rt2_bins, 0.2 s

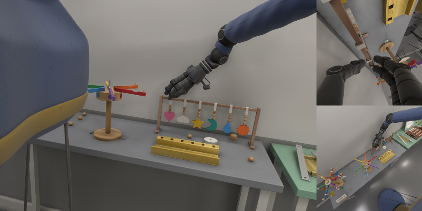R 815 -231 184, -8 69 -72, -90 26 35, 19, tips 0 -21 177, 15 20 178, -15 20 178. Base. Camera -210 -390 404, 94 20 -26, 23 -97 9

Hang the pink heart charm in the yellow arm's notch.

0 128 128 125 128 128 128 237 128 130 128 128 127 128 128 126 128 128 128 128
